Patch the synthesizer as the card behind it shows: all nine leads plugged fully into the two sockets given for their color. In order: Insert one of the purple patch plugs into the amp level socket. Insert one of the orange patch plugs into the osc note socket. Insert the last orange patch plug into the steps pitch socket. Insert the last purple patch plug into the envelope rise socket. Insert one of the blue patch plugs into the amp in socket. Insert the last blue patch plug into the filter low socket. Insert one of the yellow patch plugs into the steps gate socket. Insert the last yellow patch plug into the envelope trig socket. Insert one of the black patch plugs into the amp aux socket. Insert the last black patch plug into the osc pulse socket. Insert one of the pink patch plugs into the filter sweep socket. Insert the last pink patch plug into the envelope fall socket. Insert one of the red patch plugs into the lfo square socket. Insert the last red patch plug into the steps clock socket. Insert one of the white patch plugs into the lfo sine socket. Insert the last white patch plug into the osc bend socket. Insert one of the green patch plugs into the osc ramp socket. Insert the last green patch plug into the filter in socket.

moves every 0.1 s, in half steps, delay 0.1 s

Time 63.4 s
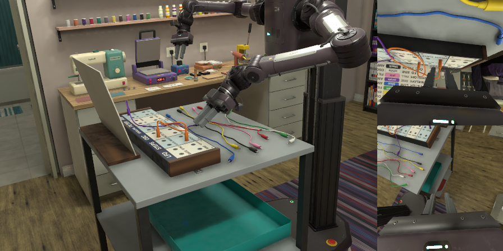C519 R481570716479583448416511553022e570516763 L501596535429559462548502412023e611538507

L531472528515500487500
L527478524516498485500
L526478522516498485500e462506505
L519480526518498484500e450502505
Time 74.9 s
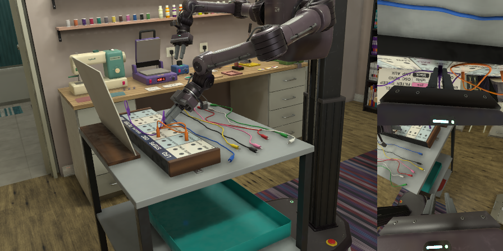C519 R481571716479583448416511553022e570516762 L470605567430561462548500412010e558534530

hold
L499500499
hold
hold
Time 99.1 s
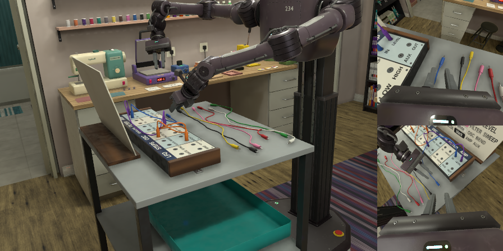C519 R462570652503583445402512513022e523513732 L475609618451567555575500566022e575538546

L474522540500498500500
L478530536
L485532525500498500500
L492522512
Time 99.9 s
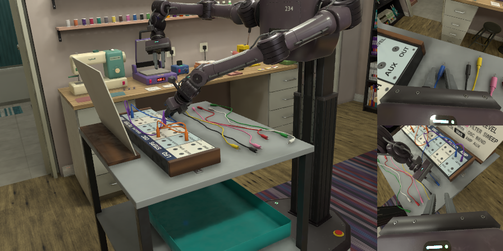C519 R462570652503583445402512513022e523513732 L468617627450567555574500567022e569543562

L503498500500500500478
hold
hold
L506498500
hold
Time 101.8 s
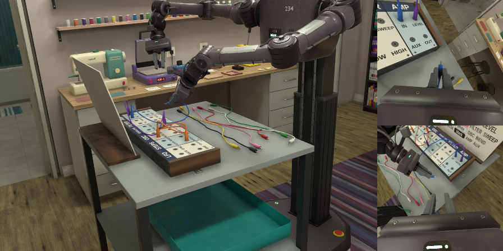C519 R462570653503583445402512513022e523513732 L473600621445571544511453588010e576545549

L507454472547420463500
L504456469547418465500
L502460466547418468500
L496464463549418471500
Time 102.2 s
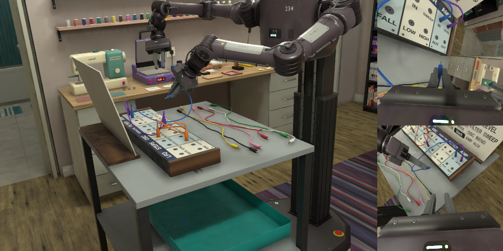C519 R462570653503583445402512513022e523513732 L474589613440573533442432545010e579552550

L491468460551416473500
L485474457551416475500
L481482455552416480500
L475488455552416483500
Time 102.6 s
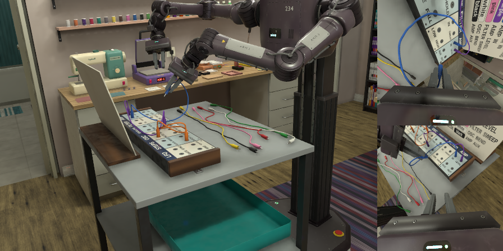C519 R462570653503583445402512513022e523513732 L472583605437574523422440483010e579556553

L474492456552416485500
L474498456552416488500
L474504456551418491500
L476514459547428495500
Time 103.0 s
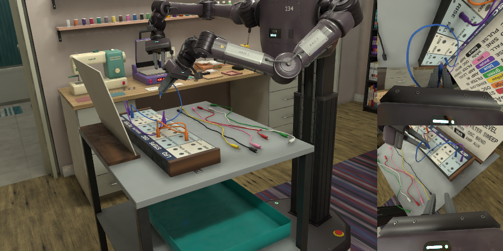C519 R462570653503583445402512513022e523513732 L466582595435575512450469419010e579560561

L479526465538440498500
L486534475527458500500
L494542484514476501500
L499542490506490500500
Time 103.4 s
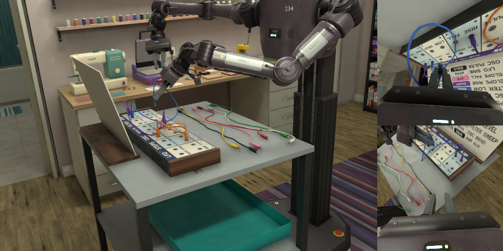C519 R462570653503583445402512513022e523513732 L460588588434575504492498400010e581564565

L502538496
L503530500
L504522499
L504512499
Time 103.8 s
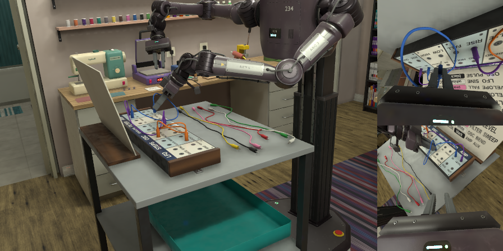C519 R462570653503583445402512513022e523513732 L460596586434575503496501400010e582566564

L503504500
hold
hold
hold
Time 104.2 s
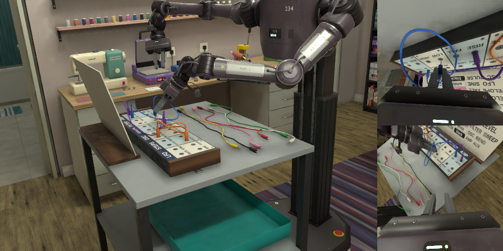C519 R462570653503583445402512513022e523513732 L460599586434575503496500400010e583566564

L503500500
L503504500
L503506503
L503508500
L503510500
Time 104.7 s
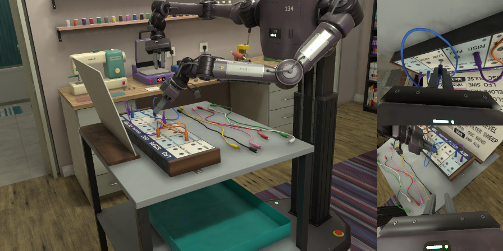C519 R462570653503583445402512513022e523513732 L459600587433575503496500400010e583566564

L504510499
L504514499
L501514499
L504516499
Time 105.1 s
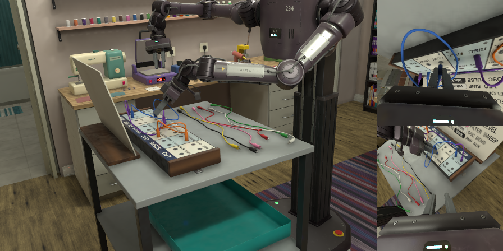C519 R462570653503583445402512513022e523513732 L460601587433574503496500400010e583566564

L504518499
L504520499
L504524499
L504528499500500497500
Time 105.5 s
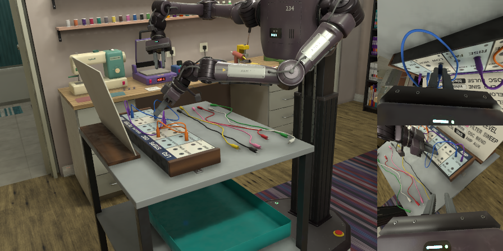C519 R462569653503583445402512513022e523513732 L460602587432573503496500400010e584567564

L506532497
L507536499
L507540499
L507542499
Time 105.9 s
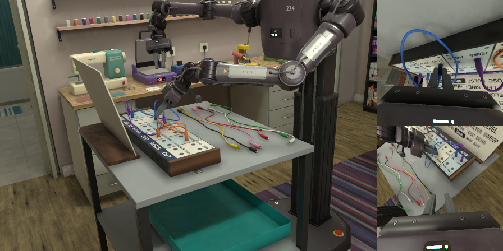C519 R462570653503583445402512513022e523514732 L460603587431572503496500400010e584567564

L509542498
L509546498
L510552499
L510556499
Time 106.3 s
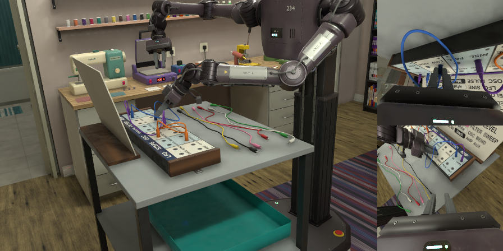C519 R463569653503583445402512513022e523514732 L460604587430571503497500400010e585568564

L499502499500500500500
hold
hold
hold
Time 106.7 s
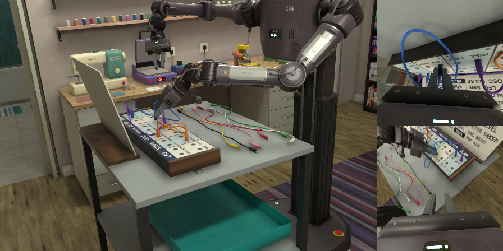C519 R462570653503583445402512513022e523514732 L460604587430571503497500400010e585568563

hold
hold
L500500500
hold
L500498500
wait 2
L503498500500500500500
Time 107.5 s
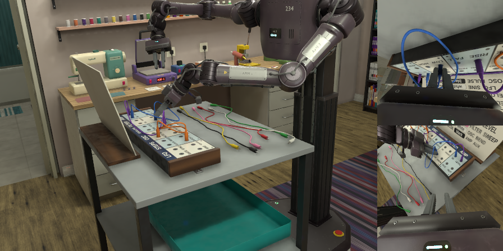C519 R462570653503583445402512513022e523513732 L460604587430571503497500400010e585568563

hold
hold
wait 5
L504498499500500500513
hold
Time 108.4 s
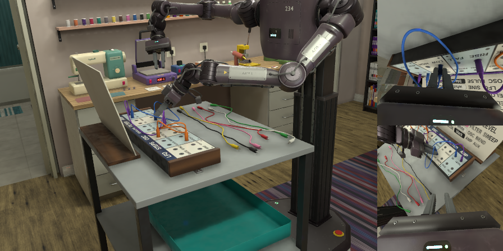C519 R462570653503583445402512513022e523513732 L460604587430572503497500400010e585568563

hold
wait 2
L503498500
hold
L506494500
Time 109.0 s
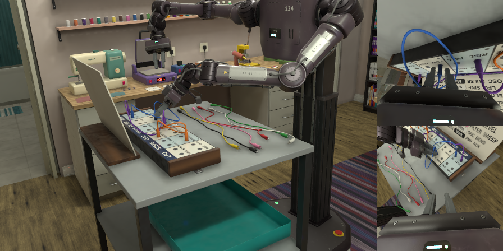C519 R462570653503583445402512513022e523513732 L460604587430572503497500400023e585569563

L510488499501500501500
L521478497
L534466499
L544458498499500501500
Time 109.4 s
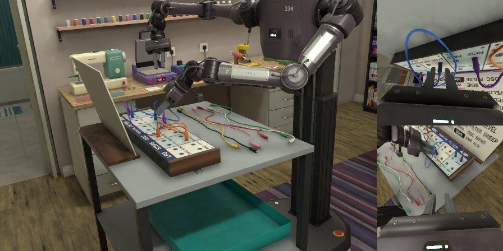C519 R462570653503583445402512513022e523513732 L464599586430571503497501400023e588571562

L547454498497504500500
L548452499490514501500
L548452502479528500500
L549454507466550501500
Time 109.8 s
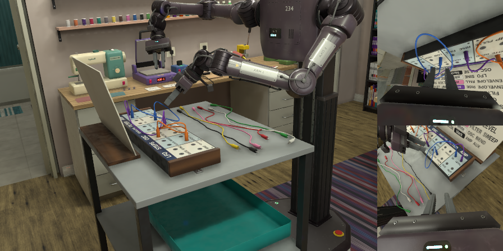C519 R462570653503583445402512513022e523513732 L474589587430571505486492401023e593574560

L550458517453568502500
L550466531446580506500
L546476542441586510500
L540490553441586513500
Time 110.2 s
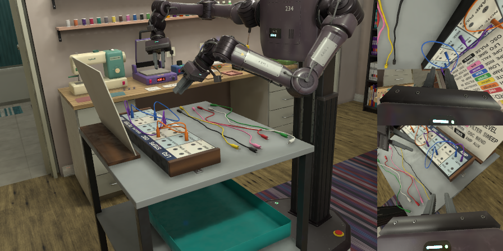C519 R462570653503583445402512513022e523513732 L483582591432572514443461428023e593573557

L531500561444586516500
L522510563445586517500
L518516562445584520500
L515518562449584525500
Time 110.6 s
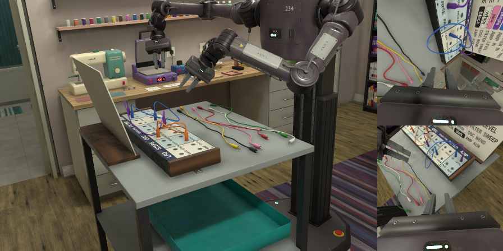C519 R462570653503583445402512513022e523513732 L489583605436573526424435498023e591566549

L514518563449586527500
L513520561450586532500
L513520561453584535500
L511524560453584537500
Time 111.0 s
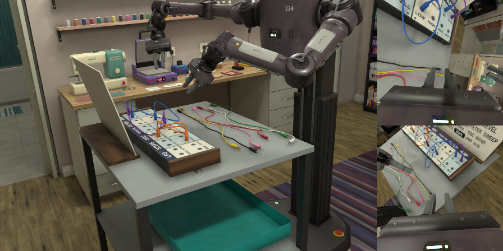C519 R462570653503583445402512513022e523513732 L491588619442572538461434565023e587560545

L510526561453584540500
L507528558455582543500
L506530557460580545500
L500534554462576545500
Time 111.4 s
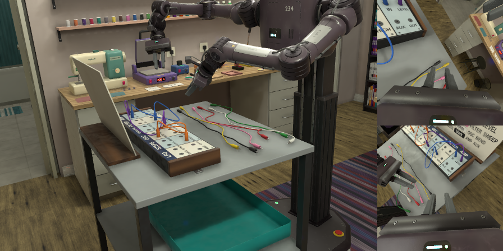C519 R462570653503583445402512513022e523513732 L492596634448570549537466587023e581551545

L498538548465570542500
L495536539473554536500
L493534531483536526500
L495528521492518512500
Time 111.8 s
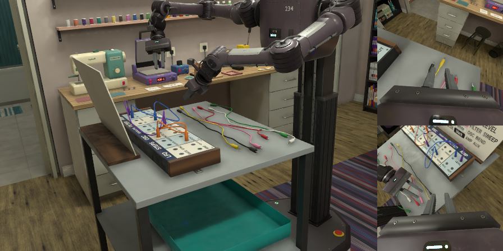C519 R462570653503583445402512513022e523513732 L490603642452568555573496568023e577547549

L497520514498506504500
L500512508
L500508503
hold
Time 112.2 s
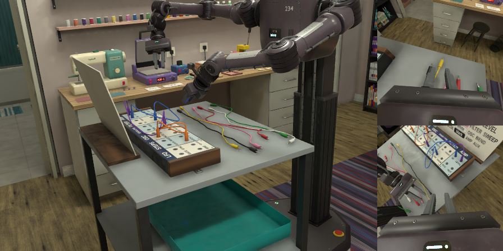C519 R462570653503583445402512513022e523513732 L489608645453567557577500564023e576548553

hold
hold
L498502507
L491508517
L486516526
